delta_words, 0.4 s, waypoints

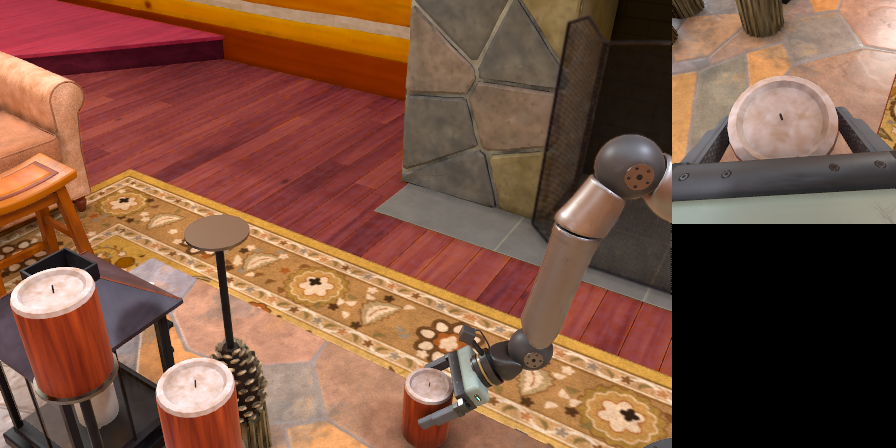R 163 921 875, -82 57 2, 3 0 100, 110. Base. Camera 1464, 0 52 85, 100 0 0

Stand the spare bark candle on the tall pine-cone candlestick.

R right 1 down 4
